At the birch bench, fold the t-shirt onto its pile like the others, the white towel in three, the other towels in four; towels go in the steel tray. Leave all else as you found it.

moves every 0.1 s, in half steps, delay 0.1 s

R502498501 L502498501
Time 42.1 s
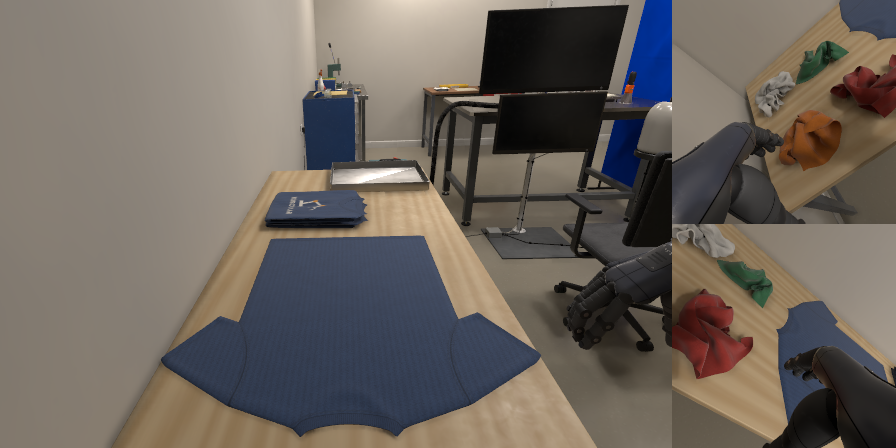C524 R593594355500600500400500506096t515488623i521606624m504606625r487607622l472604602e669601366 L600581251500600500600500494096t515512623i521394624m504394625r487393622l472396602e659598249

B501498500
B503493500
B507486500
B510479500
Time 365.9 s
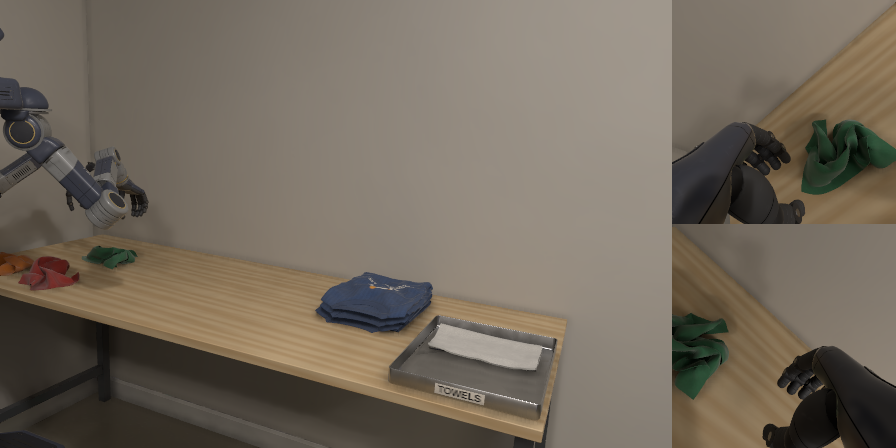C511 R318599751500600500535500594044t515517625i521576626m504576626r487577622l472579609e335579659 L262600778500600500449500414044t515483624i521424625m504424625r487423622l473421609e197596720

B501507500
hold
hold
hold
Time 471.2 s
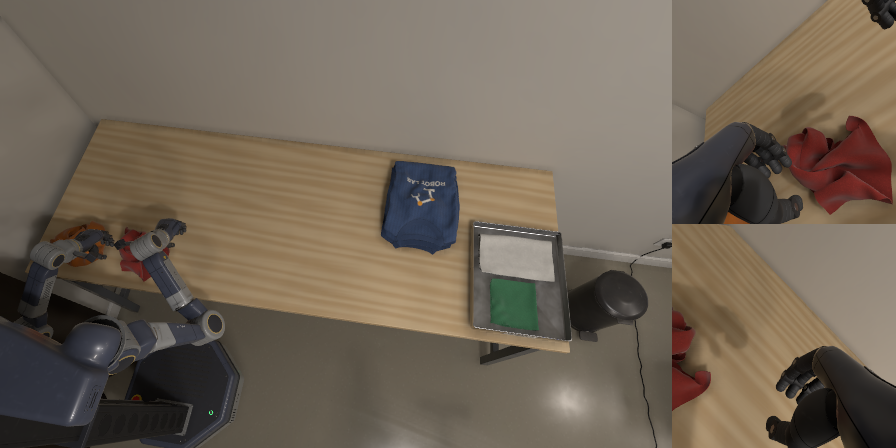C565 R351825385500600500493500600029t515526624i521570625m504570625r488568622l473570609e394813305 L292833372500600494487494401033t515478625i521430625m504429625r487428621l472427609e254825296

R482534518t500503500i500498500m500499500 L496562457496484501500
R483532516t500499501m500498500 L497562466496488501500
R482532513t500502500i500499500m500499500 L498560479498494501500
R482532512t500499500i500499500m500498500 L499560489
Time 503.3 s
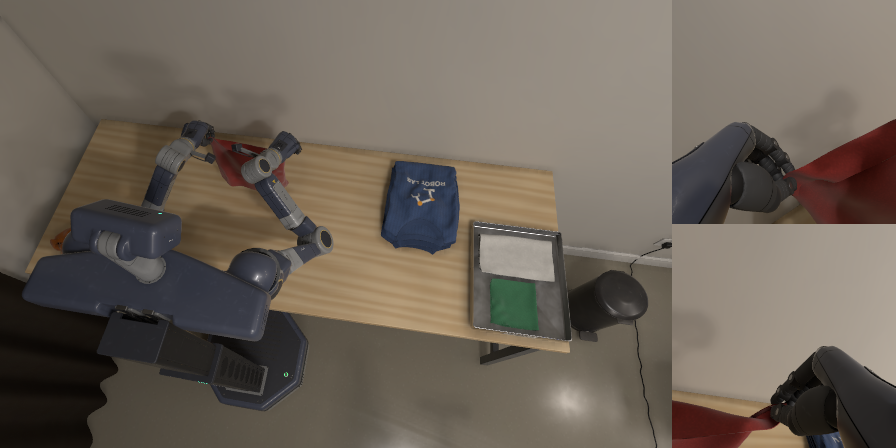C565 R454783452508591541554462575000t514539625i521551626m503548626r487547621l472549609e478799370 L386783463506591541483541411000t516457624i521442624m504449626r487450622l472449609e336806389

R507500535502518513500 L501498540
R505500533501518513500e491482524 L502498538499500502500
R503498520 L502498521
R501498504501504502500
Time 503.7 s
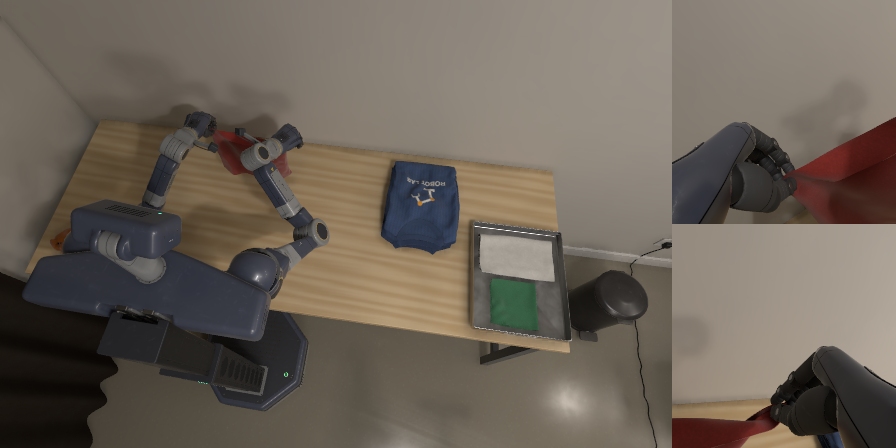C565 R455783460505592540565467568000t515539625i521551626m503548626r487547621l472549609e476795375 L386783471504592540483540410000t516457624i521442624m504449626r487450622l472449609e336802392

hold
hold
hold
hold
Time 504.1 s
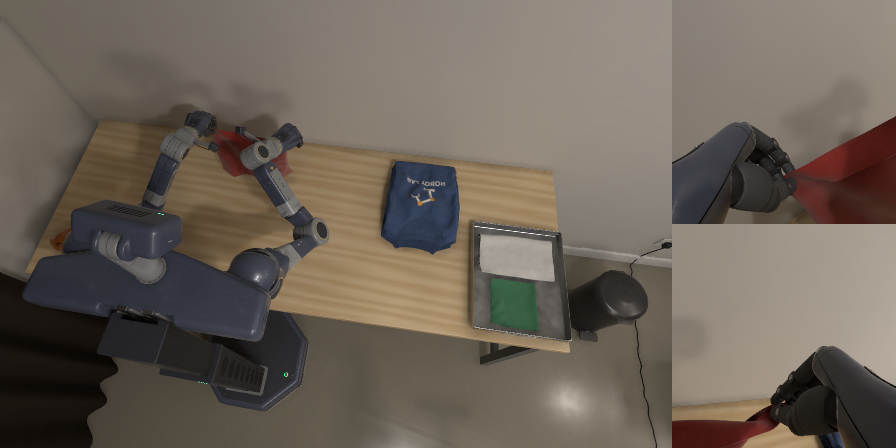C565 R455783459505591541566466568000t515539625i521551626m503548626r487547621l472549609e475796375 L386783471505591540483540410000t516457624i521442624m504449626r487450622l472449609e336803392

hold
hold
hold
hold
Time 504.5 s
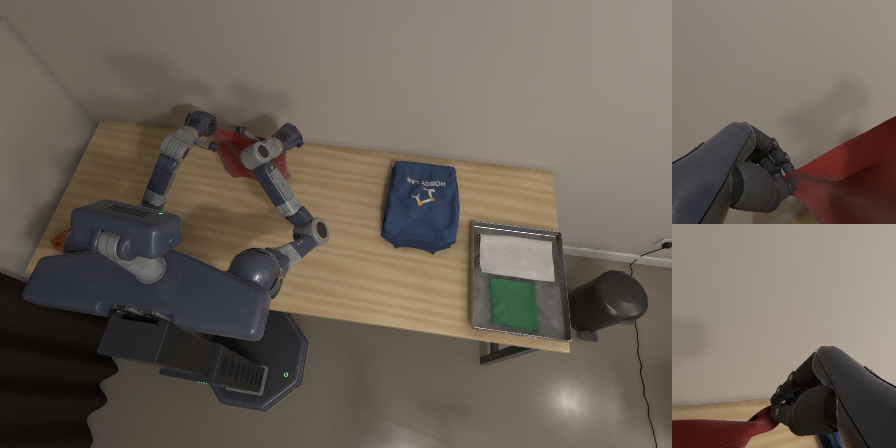C565 R455783460505591541566466568000t515539625i521551626m503548626r487547621l472549609e475796375 L386783471504591540483540410000t516457624i521442624m504449626r487450622l472449609e336803392

hold
hold
hold
R500504523 L499502525
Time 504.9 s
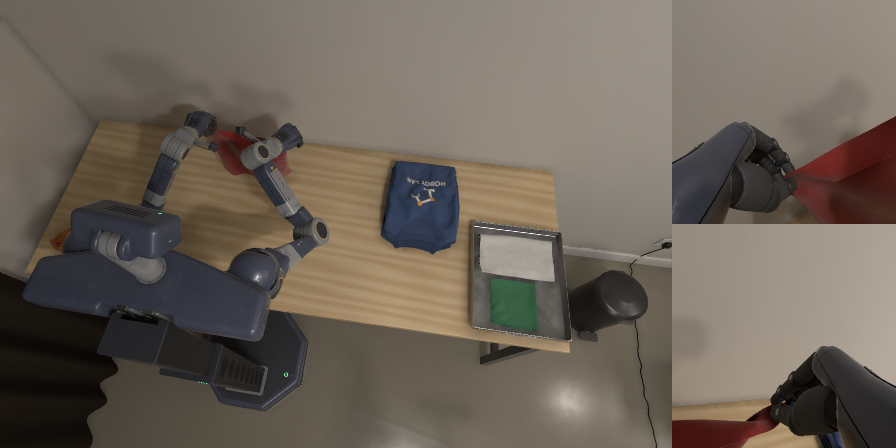C565 R455783460505591541566466568000t515539625i521551626m503548626r487547621l472549609e475796375 L386783471504591540483540410000t516457624i521442624m504449626r487450622l472449609e336803392

R499508548 L498508549
R498510560 L498510560
R500510558500500500500 L498510558501498498500e499478518
R499510554500498500500 L499510554
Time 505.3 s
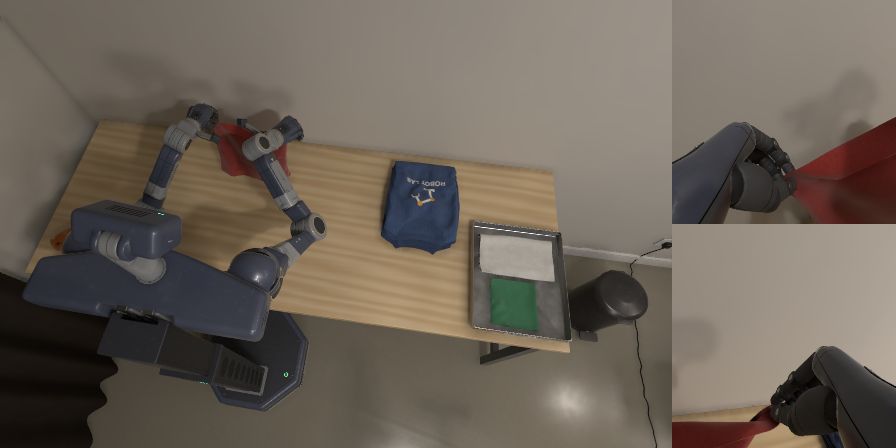C565 R455786472505592540565467568000t515539625i521551626m503548626r487547621l472549609e473792379 L386786483504592540483540410000t516457624i521442624m504449626r487450622l472449609e337799395

R499510548 L499510548
R498516535500500500500 L498514535
R500520521 L498520520500500500500
R499524504500500500500 L501526504
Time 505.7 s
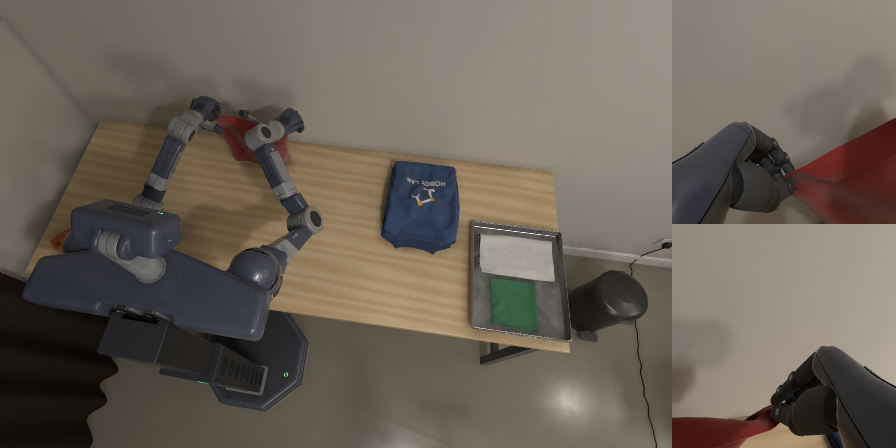C565 R455789480504592539565467569000t515539625i521551626m503548626r487547621l472549609e470790382 L386789492504592540484540410000t516457624i521442624m504449626r487450622l472449609e337797397

R499528489498500499500 L500528492498500499500
R497528474498500501500e506516485 L497528474
R496530462496500501500 L494528461498500501500
R494528448496500501500 L494528448496500501500
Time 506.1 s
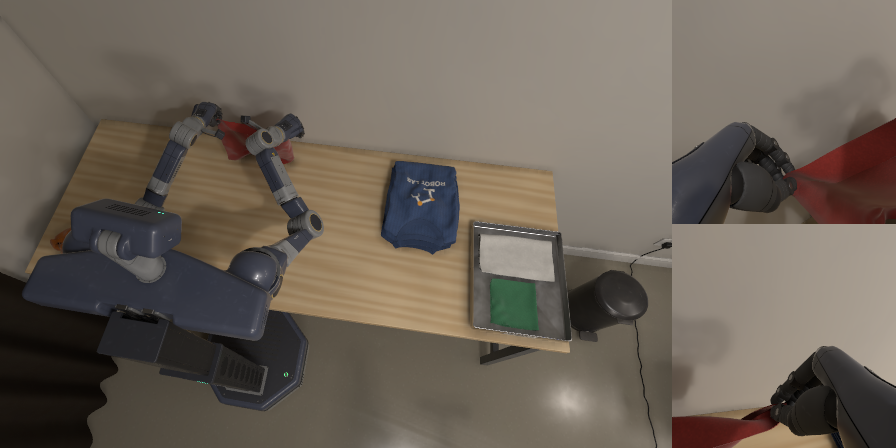C565 R454796476504593537565469569000t515539625i521551626m503548626r487547621l472549609e471794378 L385796487504592538483538409000t516457624i521442624m504449626r487450622l472449609e336801393

R492528440496500501500 L492528440494500500500
R493530436494500500500 L491530435493500502500
R493532436494500500500 L491532435493500502500
R492532433492500500500e504530464 L492534433492500500500
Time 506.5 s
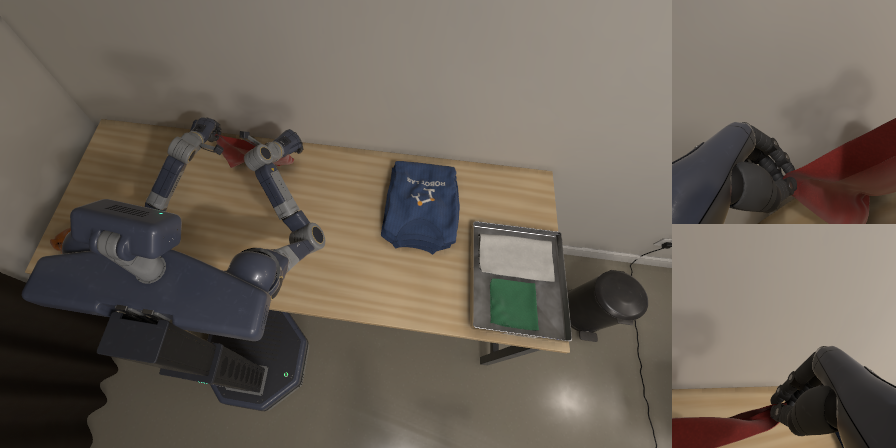C565 R453803462504594534565472571000t515539625i521551626m503548626r487547621l472549609e472802370 L384803474504594534483534408000t516457624i521442624m504449626r487450622l472449609e335809384

R492534431491500502500e505530462 L492534433492500500500
R492536431491500502500 L492536433491500502500
R492538431491500502500 L492536431491500502500
R492536433492500500500 L492536431491500502500
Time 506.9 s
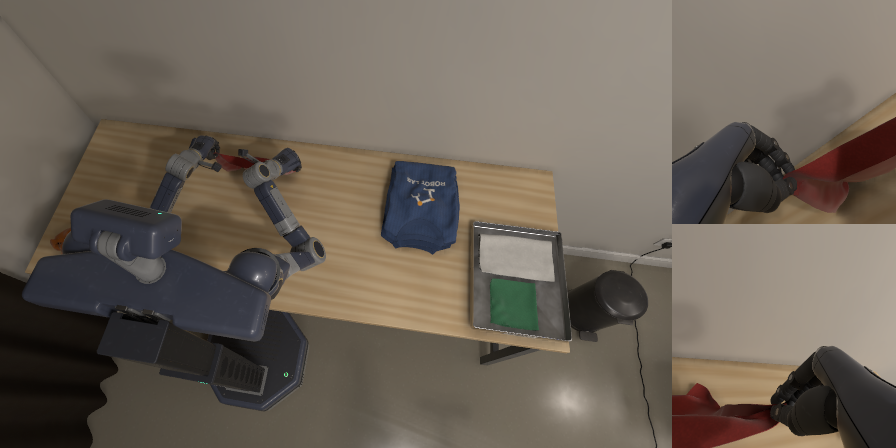C565 R451811447503596528565477572000t515540625i521551626m503548626r487547621l472549609e472810360 L382811459504596529483529406000t516457624i521442624m504449626r487450622l472449609e335817372

R490536433492500500500 L492536431491500502500
R491536431492500500500 L492538433493500502500
R492536431491500502500e487528444 L492538433493500502500
R492536433491500502500e483526441 L492536431491500502500
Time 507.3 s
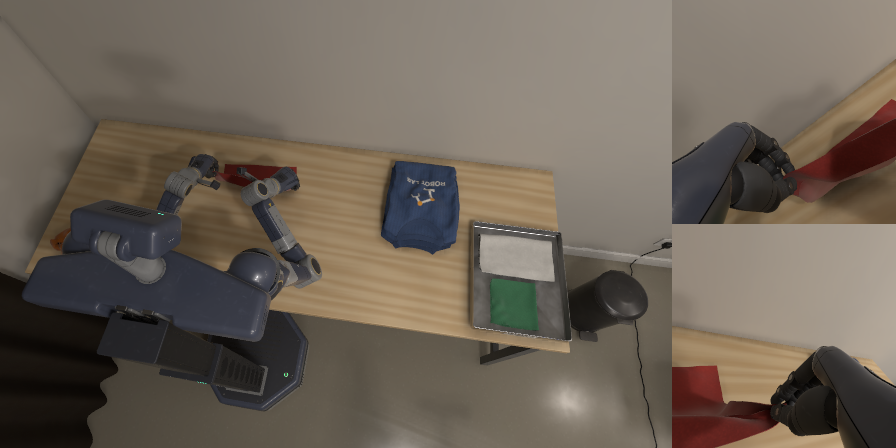C565 R449819432502597523565481573000t515540625i521551626m503548626r487547621l472549609e469817347 L381819444503597523483523404000t516457624i521442624m504449626r487450622l472449609e336822358

R492538433492500500500e473526434 L492536433491500502500
R493540436492500500500e463526427 L491538435492500500500
R493540438494500500500e451524424 L492540440492500500500
R493540444494500500500e436520417 L493542446493500502500
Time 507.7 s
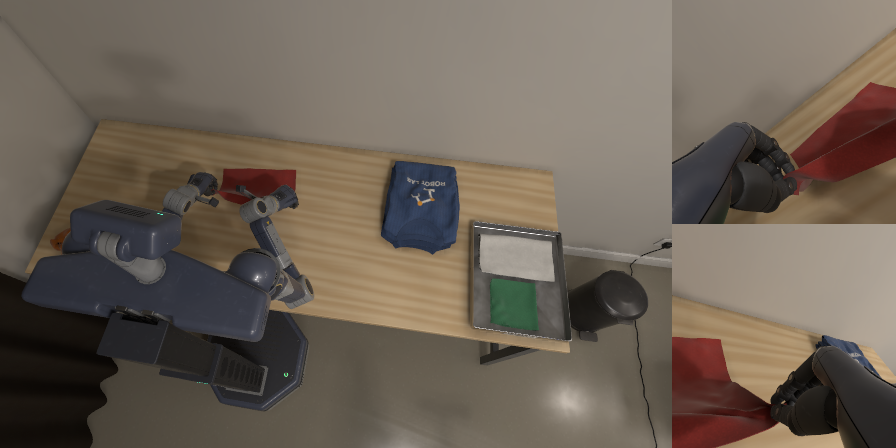C565 R448828418502598517565486574000t515540625i521551626m503548626r487547621l472549609e461823331 L379828430503598517483517403000t516457624i521442624m504449626r487450622l472449609e339825340

R494542448494500500500 L494542448493500502500
R493542450494500500500 L493542450494500500500
R493542452494502500500 L493544452496500501500
R493544452496502501500 L493544452496500501500
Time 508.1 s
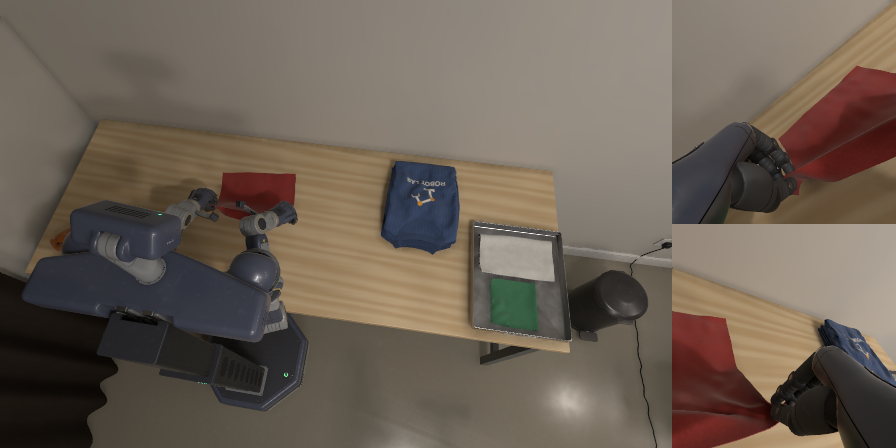C565 R447837408501599512566490575000t515540625i521551626m503548626r487547621l472549609e438823311 L378837419502599513483513402000t516457624i521442624m504449626r487450622l472449609e344823322

R494542455496500501500 L496540455496500501500e524480430
R498526470 L497524472
L501508490498500499500
hold
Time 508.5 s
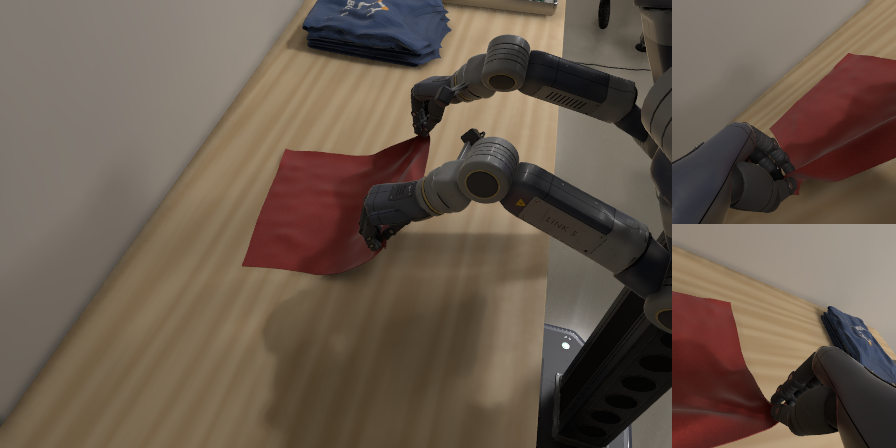C549 R535667454490599503437491577000t515540625i521551626m503548626r487547621l472549609e631644419 L513668388490599503594511467000t516457624i521442624m504449626r487450622l472449609e607645342

R500500500
hold
hold
R504498498
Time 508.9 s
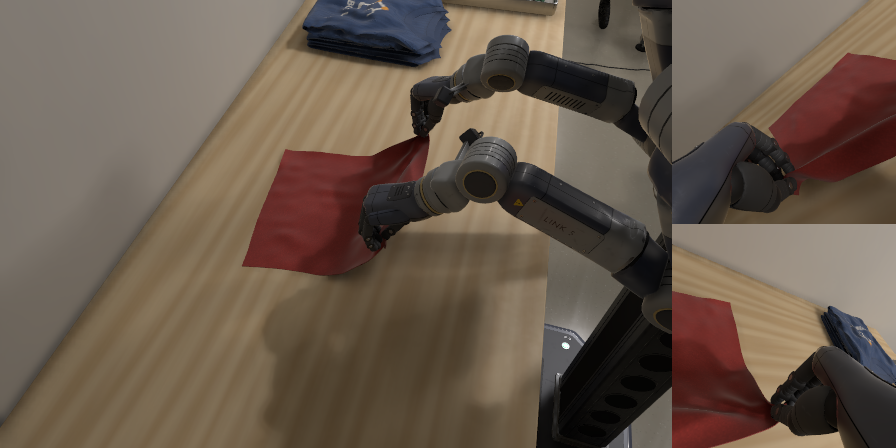C549 R535668454490599503437492577000t515540625i521551626m503548626r487547621l472549609e631644419 L512668388490599503594510467000t516457624i521442624m504449626r487450622l472449609e606645342

R504498498 L502498500
hold
hold
hold
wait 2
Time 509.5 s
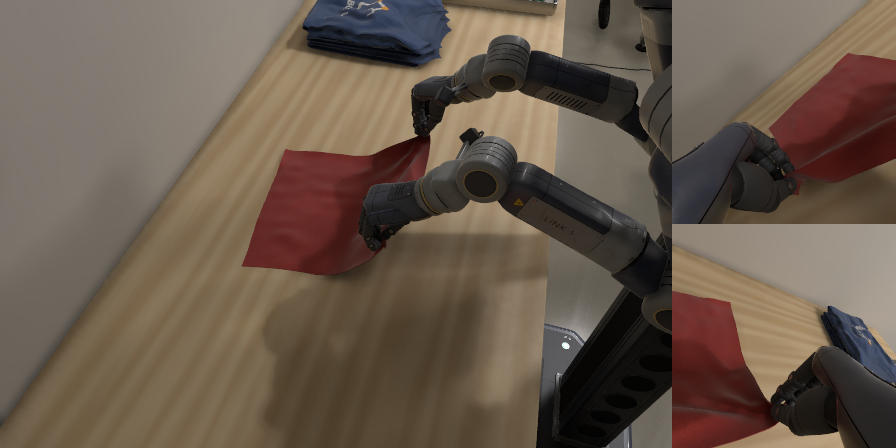C549 R535667454490599503437492577000t515540625i521551626m503548626r487547621l472549609e631644419 L512668388490599503594510467000t516457624i521442624m504449626r487450622l472449609e606645341

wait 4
R506516499 L513514495
R510532497 L523530491
R513536495 L527536489498502502500
R513534495 L525536491
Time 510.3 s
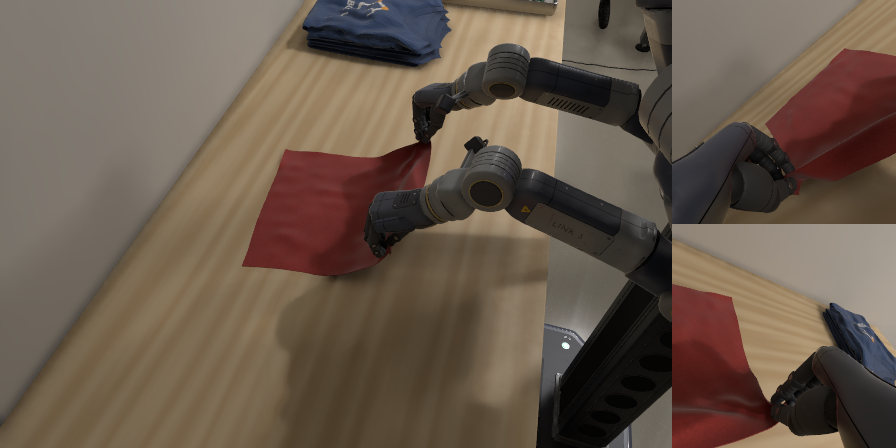C549 R537673453490599503437492577000t515540625i521551626m503548626r487547621l472549609e634642416 L516673387490599503594510466000t516457624i521442624m504449626r487450622l472449609e613642342

R508536497e517492496 L521536492
R506536499e512496503 L515534494
R504534498e508498499 L510532497
R502532498e502498496 L508532499
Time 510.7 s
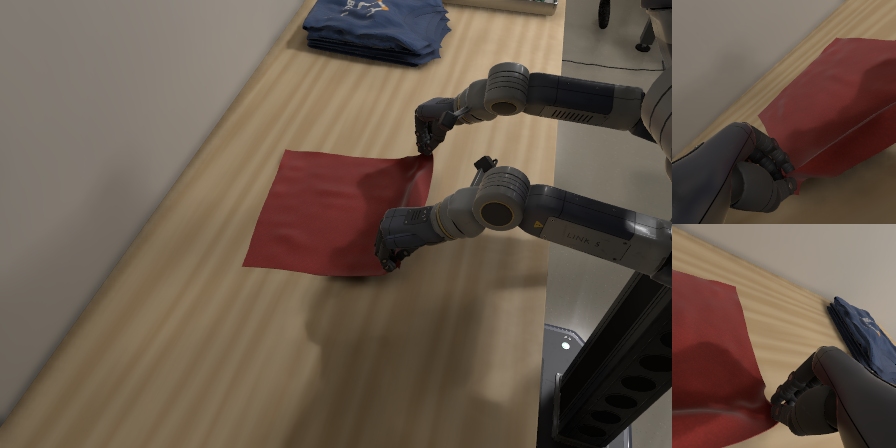C549 R538681453490599503437492577000t515540625i521551626m503548626r487547621l472549609e637640415 L519681386490599502593511466000t516457624i521442624m504449626r487450622l472449609e619639342

R500530500e500498496 L504532496
R502530500 L504530498
R502518500 L504518500
hold
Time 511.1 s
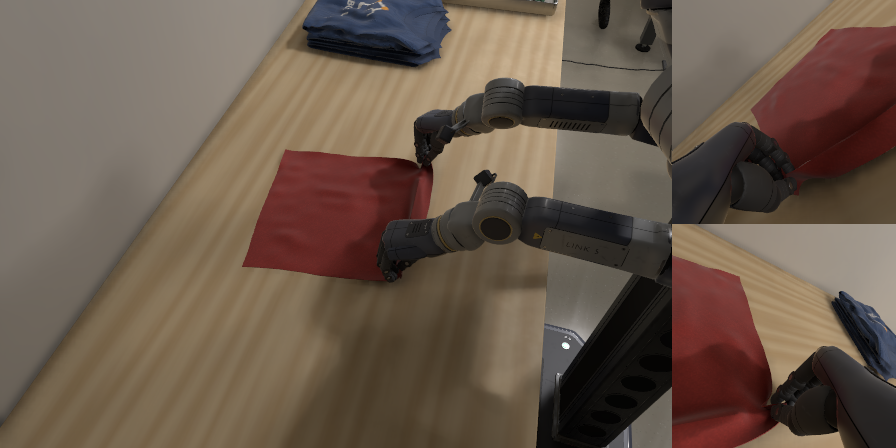C549 R538687453490599503437492577000t515540625i521551626m503548626r487547621l472549609e637640414 L520687386490599502593511466000t516457624i521442624m504449626r487450622l472449609e620638342

hold
hold
hold
R500500500
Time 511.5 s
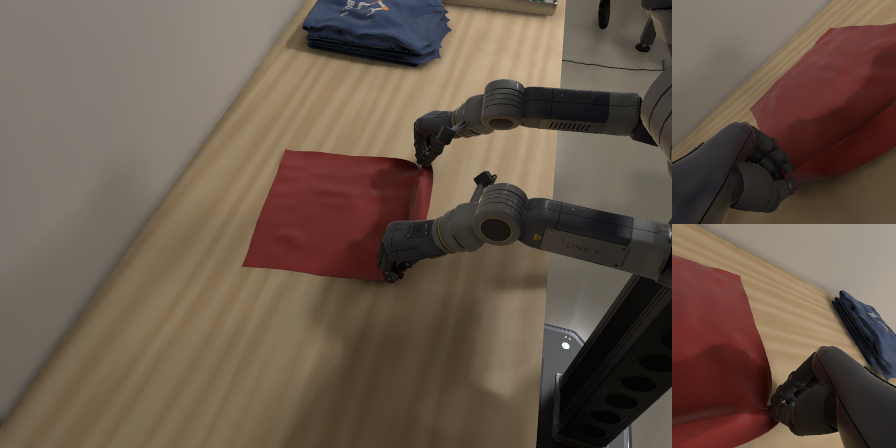C549 R538687453490599503437492577000t515540625i521551626m503548626r487547621l472549609e637640414 L520687385490599502593511466000t516457624i521442624m504449626r487450622l472449609e620638342

hold
R500500500
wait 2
Rm501496498
R502496498t501508497i500497499m501501499r500505501l499504500 L502498498t499497498i499500500m500500498r500496500l500496500
Rt501497499i500509501m501510499r500511501l499511501 L504498498t499507500i500496501m500492499r500493500l499493500
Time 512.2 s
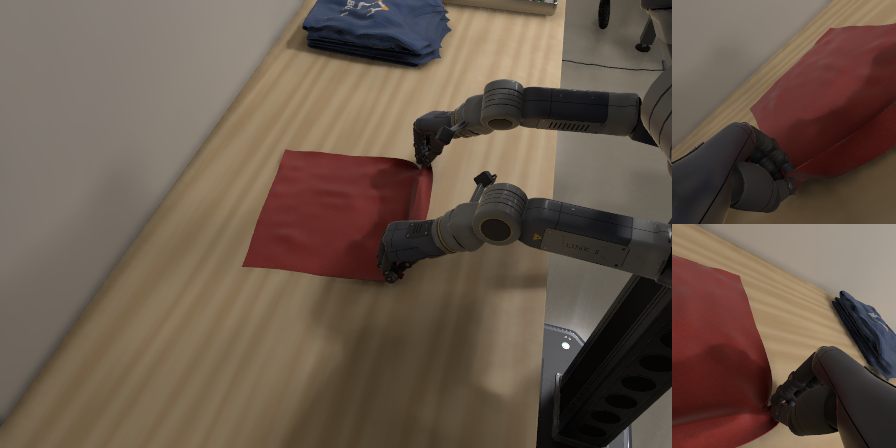C549 R538687453490599503437492577000t515540625i521551626m504548626r487548621l472550609e637640414 L520687385489599502593511466000t516457624i521442624m504449626r487450622l472448609e620638342

R502498498t500489499i500513500m500516499r500515501l499516501 L504498498502500498500t499514501i500493501m500490499r500489500l500486500
R502498498t500487500i500514499m500515500r500510500l501514500 Lt498516501m500487500r501492499l500489500
Rt500490500i500509499r500508499l501508499 Lt499510501r500492500
Rt500496500r500505500l501504499 Lr500494500l501496500
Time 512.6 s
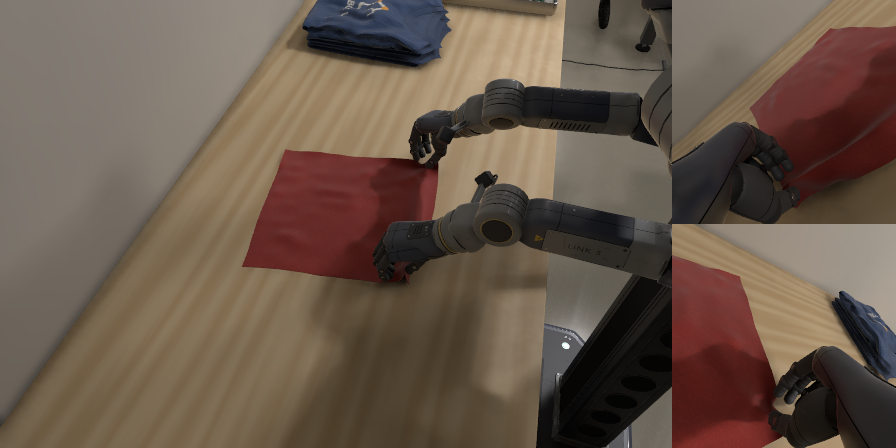C549 R538686453490599503437492577021t515529624i521565625m504564625r487562622l472566610e637640414 L521686385490599503594510466021t515471624i521435625m504436625r488439621l472435609e621638342

Rr500504500
Ri500499500 Lt500499500l500498500
Ri500499500 Lt500499500r500499500
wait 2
R502482500500500498500t500498500i500502500m500502500r500502500l500502500 L502482500498500500500t500502500i500498500m500499500r500498500l500498500
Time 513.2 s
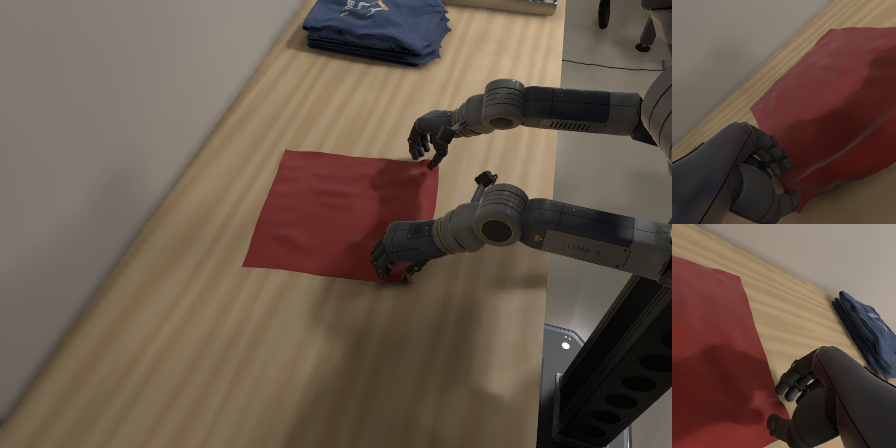C549 R538686453490599503437492577022t515528624i521565625m504565625r487566622l472568609e637640414 L521686385490599503594510466022t515472625i521435625m504434625r488434622l472432609e620638342

R502466500500500496500t500494500i500507500m500507500r500507500l500507500 L500466500498500498500t500507500i500493500m500493500r500493500l500493500
R498464502498498496500t500494500 L498462500498500496500
R492468501499492494500 L496466500498498496500m500495500
R487472505500484496500 L490472499498496496500
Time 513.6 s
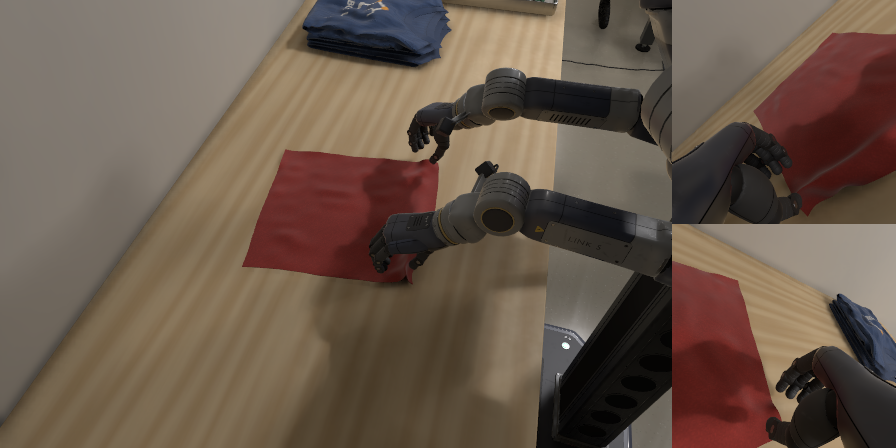C549 R538680453493600502436494576034t515523624i521571625m504572625r487572622l472574609e635642417 L520680385492600502594508466034t515478625i521429625m504428625r487428622l472426609e618639342

R483474506500474496500 L486476498498494496500
R479478506500470496500 L486478498498492496500
R477478507500470498500 L486480498500492496500
R477480507500470498500 L484480496500494498500
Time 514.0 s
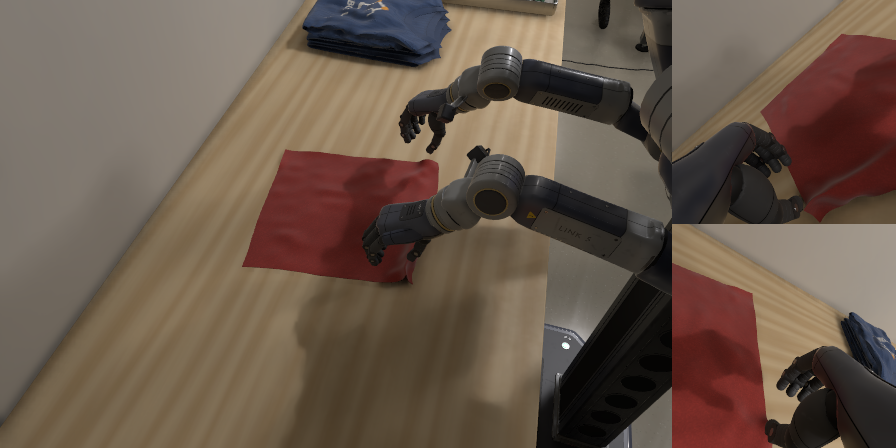C549 R534675454496600502422495563035t515522624i521572625m504572625r487573622l472574609e631645424 L517675385495600501596505471036t515478625i521428625m504428625r487427622l472426609e612642342

R477478505500470498500 L484478496500494498500
R479478506500470496500 L484478496498492498500
R479478508500470496500 L486478498498492498500
R477480507498470498500 L486480496500492498500
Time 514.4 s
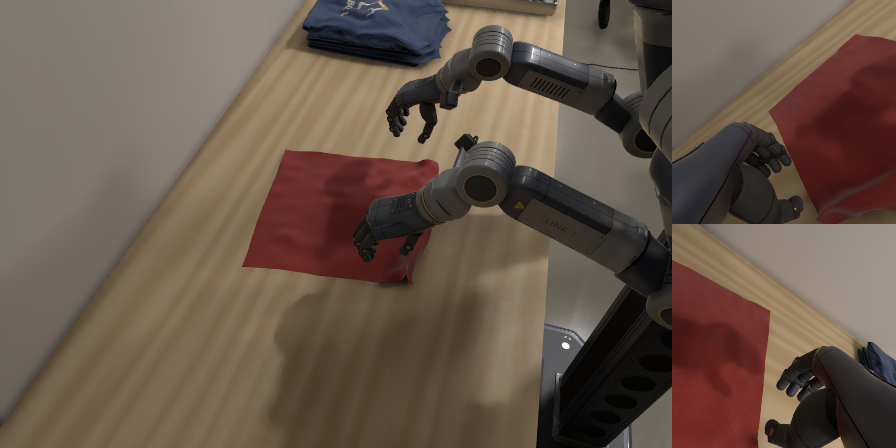C549 R529670455498600501410498543035t515522624i521572625m504572625r487573622l472574609e624648432 L514670384497600500597503476036t515478625i521428625m504428625r487427622l472425609e604646342

R477480505498472498500 L484480496500494496500
R479478506500472498500 L484478496500494496500
R481480506500472498500 L486480496498494498500
R487488505500482498500 L492488497
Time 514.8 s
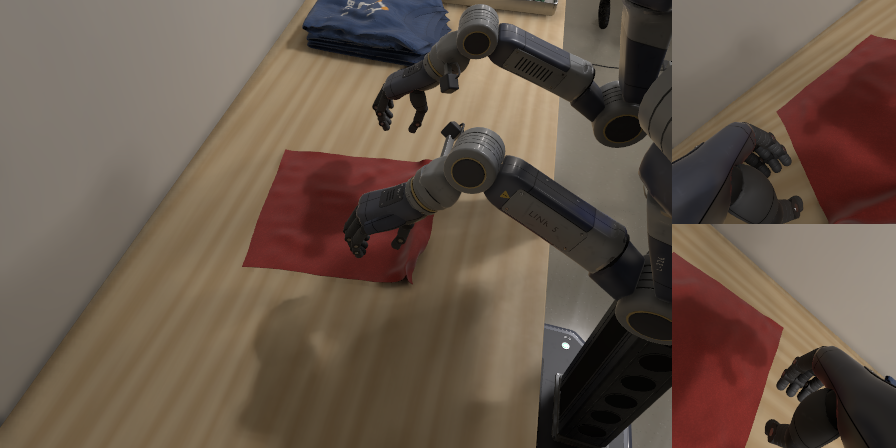C549 R523666457500600501402499522035t515522624i521572625m504572625r487573622l472574609e617649442 L510666384499600500598501481036t515478625i521428625m504428625r487427622l472425609e595648341

L500496500500498500500
R502498498
hold
hold
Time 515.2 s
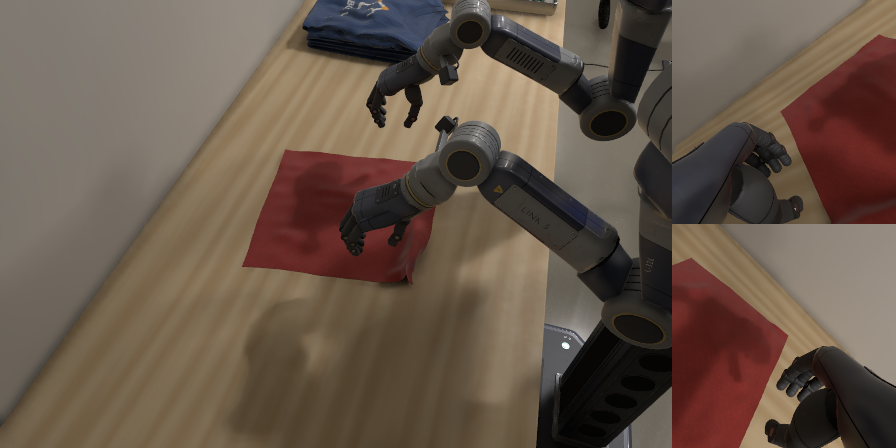C549 R522665457500600501401500517035t515522624i521572625m504572625r487573622l472574609e616649443 L509665384500600500599500483036t515478625i521428625m504428625r487427622l472425609e594648341

hold
hold
L500500498
hold
hold
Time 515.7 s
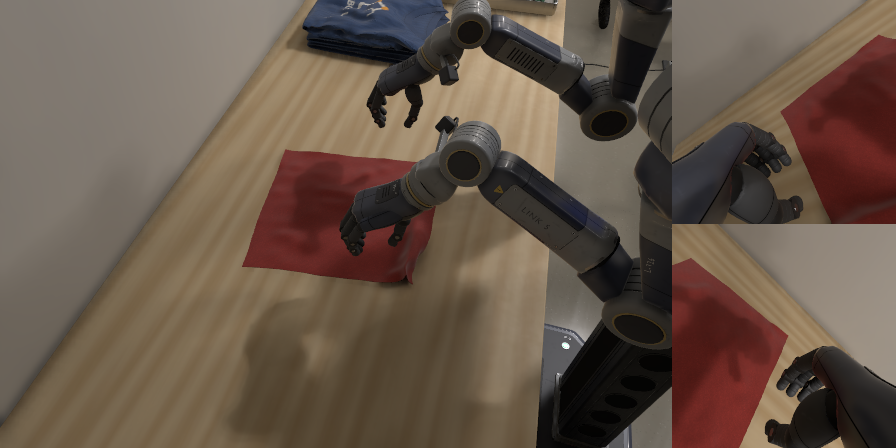C549 R522665457500600501401500517035t515522624i521572625m504572625r487573622l472574609e616649443 L509665383500600500599500483036t515478625i521428625m504428625r487427622l472425609e594648341

hold
R482516500 L481516508
R462532502498502500500 L460532516
R451538503 L452538517500502500500
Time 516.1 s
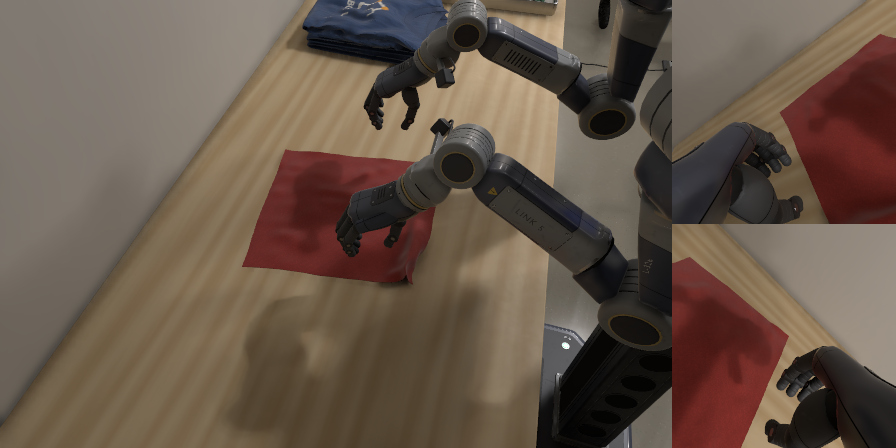C549 R518669457501600500402501518035t515522624i521572625m504572625r487573622l472574609e613649446 L505669385500600500599500483036t515478625i521428625m504428625r487427622l472425609e590649340

R451538503500502502500 L452538517
R458538501 L458538513
R464536502 L466536512
R472538503 L473536511
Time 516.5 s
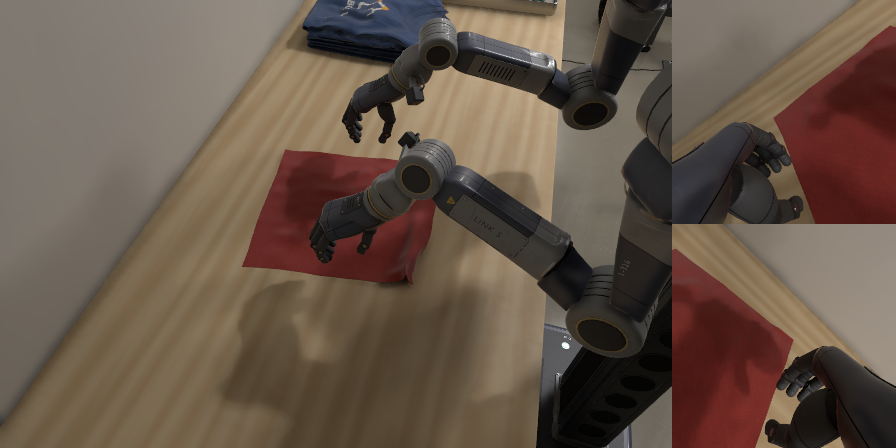C549 R508677458500600500402500518035t515522624i521572625m504572625r487573622l472574609e608649452 L495677388500600500598500482036t515478625i521428625m504428625r487427622l472425609e581649338

R478538502 L477538509
R486538502 L485538506
R492536501 L492536503
R498532500 L498532500
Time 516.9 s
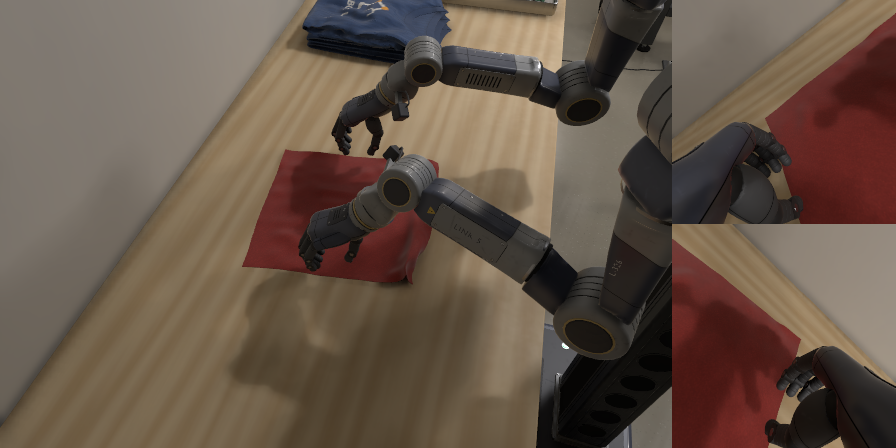C549 R504686459500600500402500518035t515522624i521572625m504572625r487573622l472574609e606648453 L491686390500600500598500482036t515478625i521428625m504428625r487427622l472425609e578649338

R500526498 L500528498
R502516500 L502516498
hold
hold
